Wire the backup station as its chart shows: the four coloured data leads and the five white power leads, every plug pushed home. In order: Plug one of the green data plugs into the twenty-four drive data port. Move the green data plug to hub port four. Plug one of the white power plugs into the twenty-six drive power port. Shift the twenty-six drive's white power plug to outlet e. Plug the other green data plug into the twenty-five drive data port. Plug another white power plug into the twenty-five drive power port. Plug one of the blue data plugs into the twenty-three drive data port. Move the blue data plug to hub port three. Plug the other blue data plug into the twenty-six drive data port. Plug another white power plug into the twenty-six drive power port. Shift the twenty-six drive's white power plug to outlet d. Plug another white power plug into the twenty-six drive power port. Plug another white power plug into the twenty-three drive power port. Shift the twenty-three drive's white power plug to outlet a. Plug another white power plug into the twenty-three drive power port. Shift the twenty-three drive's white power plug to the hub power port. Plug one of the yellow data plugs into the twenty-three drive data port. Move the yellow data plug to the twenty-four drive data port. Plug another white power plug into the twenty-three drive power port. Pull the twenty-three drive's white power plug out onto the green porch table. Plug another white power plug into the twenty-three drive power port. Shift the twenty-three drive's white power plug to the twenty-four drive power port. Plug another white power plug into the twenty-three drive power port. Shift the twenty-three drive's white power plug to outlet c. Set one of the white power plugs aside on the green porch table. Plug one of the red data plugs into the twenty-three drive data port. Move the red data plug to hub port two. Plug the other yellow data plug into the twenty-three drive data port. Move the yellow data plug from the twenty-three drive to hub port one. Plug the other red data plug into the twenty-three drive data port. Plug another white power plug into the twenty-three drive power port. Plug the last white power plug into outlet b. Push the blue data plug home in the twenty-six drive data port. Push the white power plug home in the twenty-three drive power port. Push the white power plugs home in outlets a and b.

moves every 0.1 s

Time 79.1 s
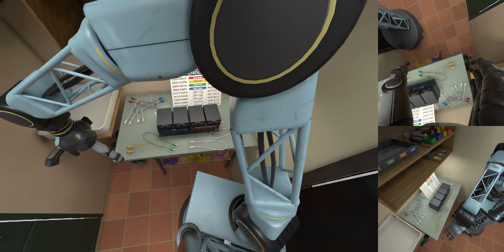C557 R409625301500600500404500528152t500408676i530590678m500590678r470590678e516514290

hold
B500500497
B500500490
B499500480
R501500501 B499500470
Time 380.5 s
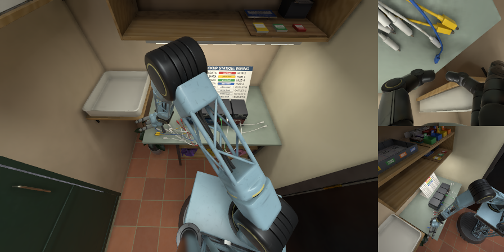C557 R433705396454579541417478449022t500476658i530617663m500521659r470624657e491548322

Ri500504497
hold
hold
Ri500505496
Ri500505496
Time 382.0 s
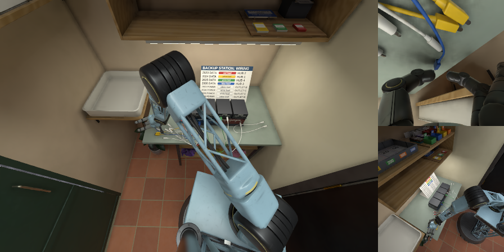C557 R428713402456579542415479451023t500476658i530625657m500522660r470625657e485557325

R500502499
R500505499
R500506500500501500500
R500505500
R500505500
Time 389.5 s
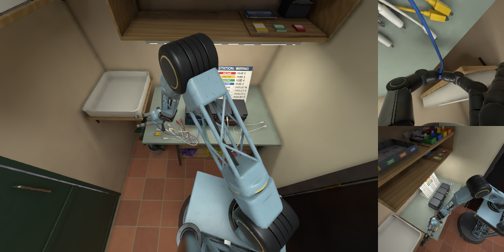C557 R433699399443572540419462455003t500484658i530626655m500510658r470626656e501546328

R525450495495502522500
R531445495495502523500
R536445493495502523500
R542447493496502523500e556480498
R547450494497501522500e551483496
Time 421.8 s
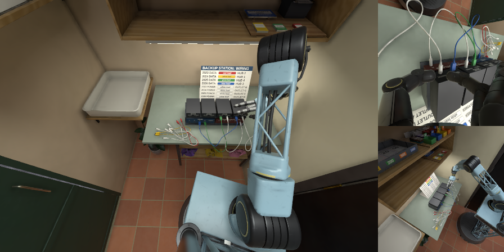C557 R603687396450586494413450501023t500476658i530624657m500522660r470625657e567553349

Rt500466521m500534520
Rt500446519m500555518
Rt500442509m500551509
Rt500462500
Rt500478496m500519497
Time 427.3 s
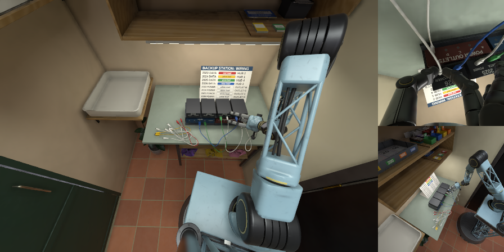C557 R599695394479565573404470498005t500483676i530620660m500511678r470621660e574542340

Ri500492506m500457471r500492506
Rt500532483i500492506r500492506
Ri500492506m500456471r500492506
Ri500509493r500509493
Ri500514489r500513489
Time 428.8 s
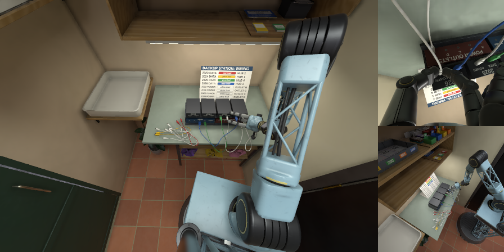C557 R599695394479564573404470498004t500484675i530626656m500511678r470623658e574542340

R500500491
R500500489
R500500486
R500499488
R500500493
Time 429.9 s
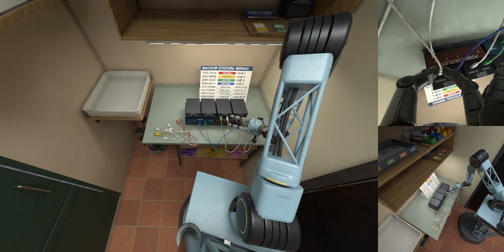C557 R598695386481566573404472500004t500484675i530626656m500511678r470623658e574540338

R483496489496502494500
R474498498495502494500
R471503505496502493500
R479516506498501492500
R489529502499500491500
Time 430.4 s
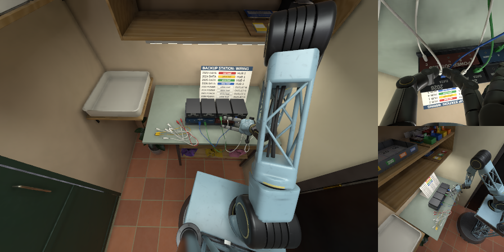C557 R588696385491572569401484504004t500484675i530626656m500511678r470623658e559537338

R498535499500499491500
R501532498502498491500
R502525503503497490500
R502518510504497490500
R501512513503498492500
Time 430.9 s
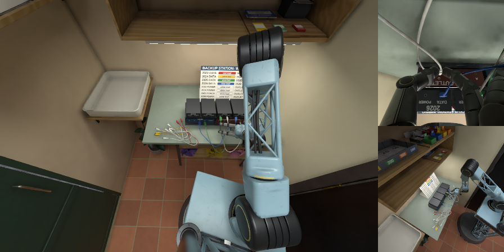C557 R588709386498571571400497501004t500484675i530626656m500511678r470625656e550554351

R502508513502499493500
R502504510
R501502505501501497500
hold
hold
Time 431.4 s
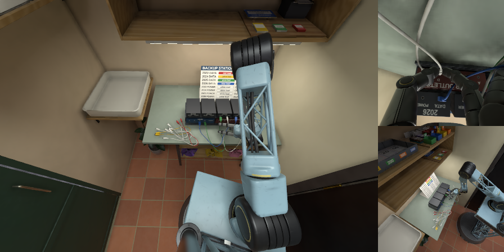C557 R588711389500568573400503497004t500484675i530626656m500511678r470628654e547558353

hold
R502501507499502497500
R502502510499503496500
R502501510
R502501509
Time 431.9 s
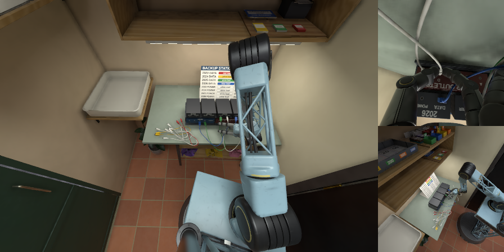C557 R589712391502568573400505497004t500484675i530626656m500511678r470629653e546558353

R502501509499503498500
R501501509
R501501508
R501501507
hold
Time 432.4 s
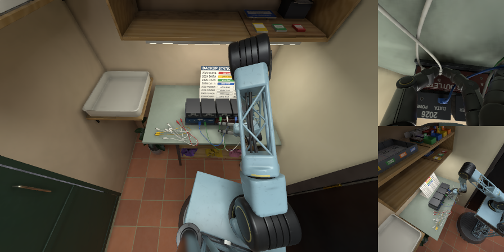C557 R589712393501568573400506496004t500484675i530626656m500511678r470630652e546558353

hold
R500500504499506499500
R500499502498507499500
R500499502498507499500
R501499505
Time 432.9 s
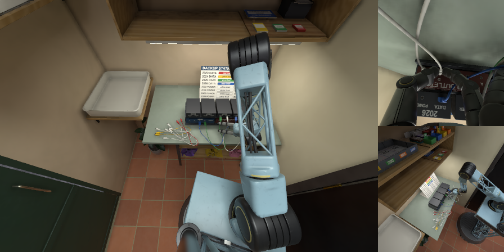C557 R588711392503568573400506499004t500484675i530626656m500511678r470630652e545557353

R501500508
R501500509
R501501510r500499501
R501501511r500502498
R501500510499506500500r500503497
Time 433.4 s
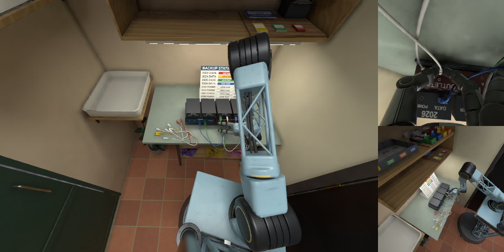C557 R589711393502568573400506498004t500484675i530626656m500512678r470632650e545557353

hold
Rr500499501
hold
hold
hold
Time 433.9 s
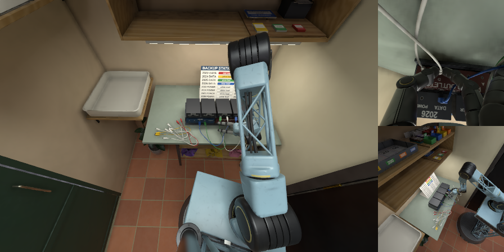C557 R588711393503568573400506498004t500484675i530626656m500512678r470634647e545557353

hold
R501500510
R501500512
R501500513
R501500514
R501500515
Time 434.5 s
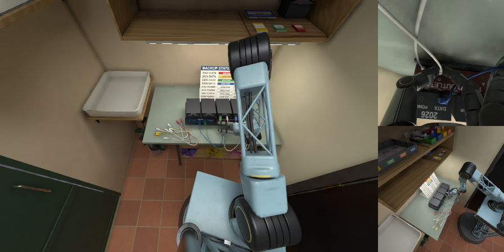C557 R588711394502568573400506497004t500484675i530626656m500512678r470634647e545557353

R501500516
R501500518r500487513
R501500519r500485515
hold
R501499514r500485515
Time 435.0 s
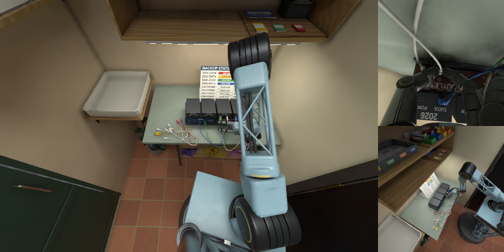C557 R589711395503568573400506498004t500484675i530626656m500512678r470629653e545557353

R501500512r500492508
R501500510r500498502
R501500508
hold
R501499508
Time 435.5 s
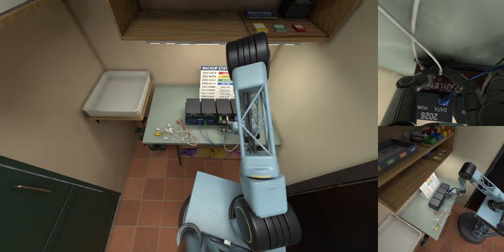C557 R589711395505569572400506501004t500484675i530626656m500512678r470626656e544557352

hold
R501500508
R501500507t500501500i500498501m500485493
R501500504t500494501m500509500
R501500501t500492501i500499501m500512500r500498502
Rt500493500m500513500r500497502
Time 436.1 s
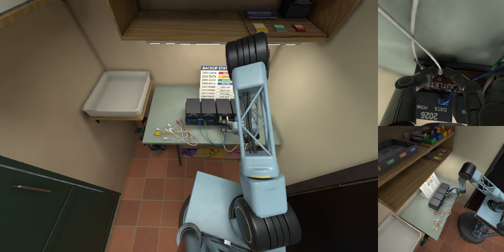C557 R589711394505569573400506501013t500480676i530624657m500516677r470626656e543557352

R501499501m500510500
R501498499t500499500r500497502
R501496497t500501500
R500493492t500502500m500501501
R499490487m500499501
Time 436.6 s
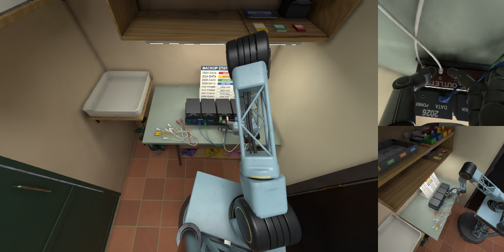C557 R589710393506569572400506502026t500477676i530625657m500526678r470623658e543555351

R498486481i500499500m500498501
R498481478499500500500m500496500r500501500e494482486
R499472478496500500500i500500499m500496500r500501499e483471476
R499465481492500501500m500496500r500502499e476460463
R498460488489500501500m500497500e478452452
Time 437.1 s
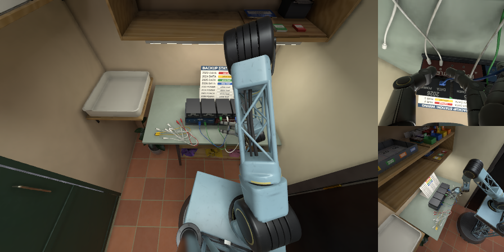C557 R588699382506573568400506502021t500477676i530624657m500522678r470622659e537543341

R499461494486500501500i500500501r500504496e486449446
R500466498485501501500i500500501r500503497e498453449
R501473499484501501500i500500501e515459454
R503481501487501500500r500503497e523469464
R504489502493500499500e517483479
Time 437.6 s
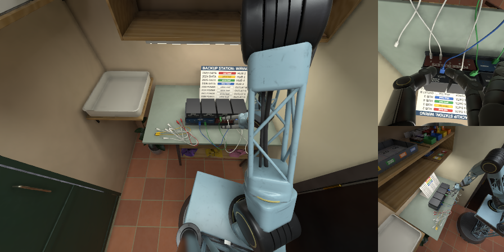C557 R587684380505587550400505501019t500477676i530624658m500520678r470622659e538522318

Ri500501499e507494493
R499499501499500500500
hold
hold
Rt500498501m500503501
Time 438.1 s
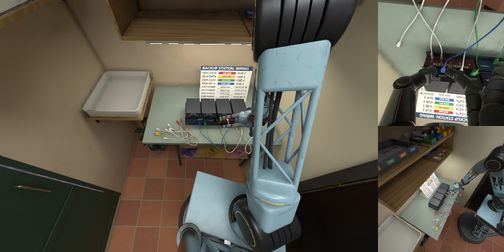C557 R588683380505588547400505501019t500477676i530624658m500520678r470622659e540520315

Rt500482506m500518505
Rt500457507m500543506
Rt500439501m500556501
Rt500444495m500554495
Rm500534493
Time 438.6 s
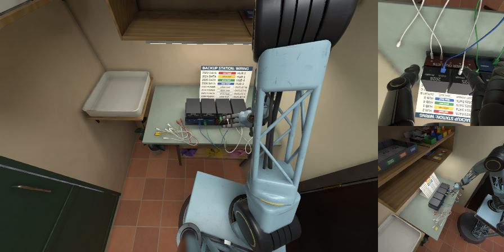C557 R588683380505588547400505501108t500434683i530624658m500566684r470622659e540520315

hold
Rt500493497
hold
Rt500496496m500499499
Rt500503500m500484505
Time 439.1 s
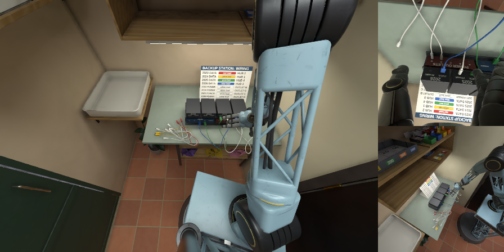C557 R588683380505588547400505501152t500408676i530624658m500590678r470622659e540520315

Rt500525508m500480506
Rt500530509m500480505
Rt500527508m500480504
Rt500517503m500480502
Rt500511501m500480502
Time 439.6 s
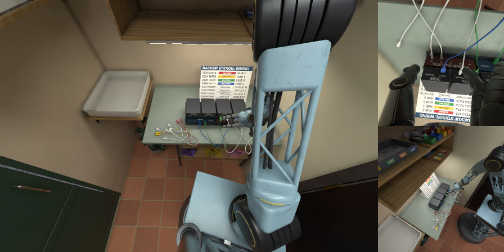C557 R588683380505588547400505501107t500434684i530624658m500564684r470622659e540520315

Rt500508500m500482500
Rt500508499m500486499
Rt500509499m500489499
Rt500511498m500491498
Rt500512498m500493498
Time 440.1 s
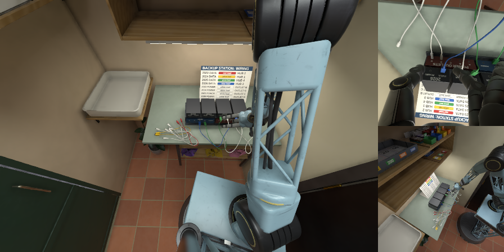C557 R588683380505588547400505501068t500449684i530624658m500539684r470622659e540520315

Rt500513497m500494498
R505499499t500483493i500501499m500506490r500502498
R515497498500502500500t500483493m500504485
R523495499501506502500t500486495m500502482
R525495500502514506500t500500497m500496485r500503497
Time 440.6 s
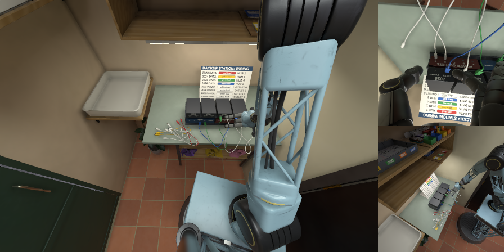C557 R593682380506588548400504505072t500442677i530623659m500537669r470621660e544520315

R526497502503521509500t500507499m500492491
R529499504504526511500t500510497m500491496
R533501507503527512500t500512492m500490499
R536503509503528513500t500512488m500494500e529504508
R537505510502526514500t500511485m500495500e533506509
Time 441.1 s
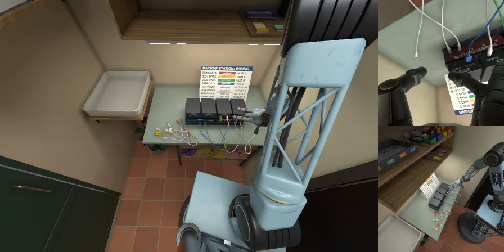C557 R608681383510587549413484546046t500456670i530623659m500525660r470621660e556520317

R535508511502524514500t500510488m500497500e536508509
R534509512501522513500t500510493e538508507
R531509511500519512500t500508498e537509506
R527509510499516511500t500507500
R523510509499514511500t500505501
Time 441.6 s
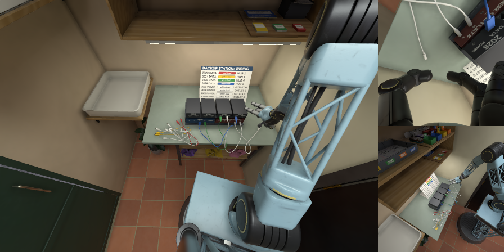C557 R625686388508589546441467574029t500470658i530623659m500522660r470621660e575525321

R520510508498512510500t500502500m500499500
R517510507498510509500t500503499i500501499m500495498r500503497
R515509505497508508500t500501500i500502498m500500499r500504496
R512510503495507508500
R510510503492505507500t500503500i500503497m500502501
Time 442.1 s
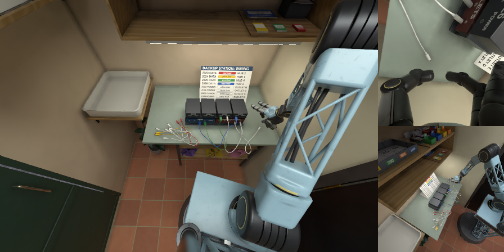C557 R633691391501592540461464585025t500473658i530622660m500521659r470620661e583531326

R507512501488501506500m500501501
R505514499484497503500t500502500i500504496
R504517498481493500500
R502520499480490497500
R501522500481490495500
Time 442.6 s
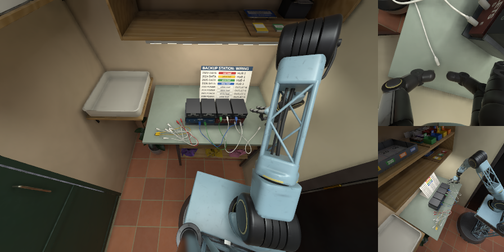C557 R636699390496599513456486589023t500475658i530622660m500522660r470620661e573545343

R500522500486492495500
R500523500493495497500e491524518
R500520500e501514510
R500511500e502507504
R499503500500500499500e500501501
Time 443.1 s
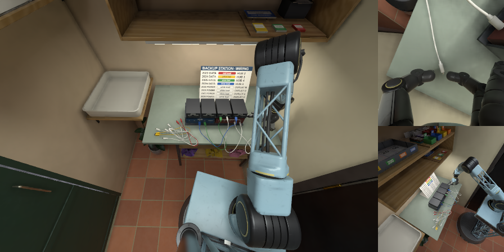C557 R636709390500600500449500586023t500475658i530622660m500522660r470620661e567556352

hold
hold
hold
hold
R500500500
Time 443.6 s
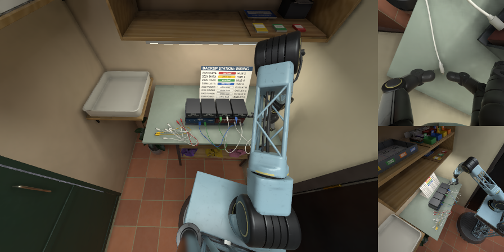C557 R636709390500600500449500586023t500475658i530622660m500522660r470620661e567556352

R501503501
R501505501
R501506501
R501506501
R501506501
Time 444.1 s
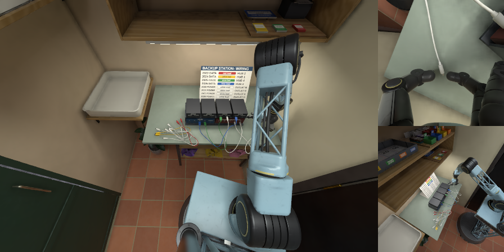C557 R636712391500600500449500586023t500475658i530622660m500522660r470620661e568558353

R501506501
R501506500
R501506500
R501506500
R501505501
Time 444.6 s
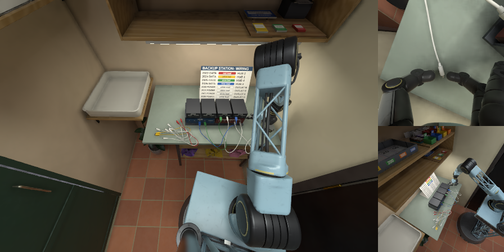C557 R637715391500600500449500586023t500475658i530622660m500522660r470620661e569560354

R501505501
R501505501501500501500
R501506501
R501506501
R500506501
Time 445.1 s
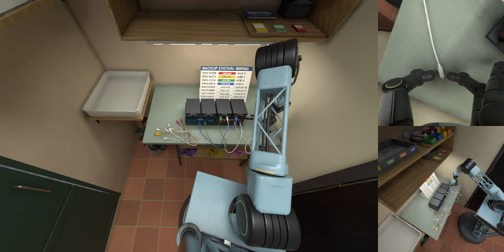C557 R637718392499600500449499586023t500475658i530622660m500522660r470620661e571562355

R500505500
R500504499
R500504499
R500505500
R500505500
